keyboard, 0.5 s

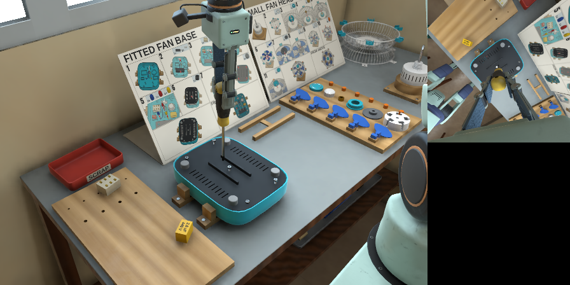R 16 428 751, 0 100 1, -37 -1 93, 31. Base. Camera 1469, -1 59 81, 100 1 0

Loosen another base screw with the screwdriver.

> a34 f1 w14 e60 j1 x9
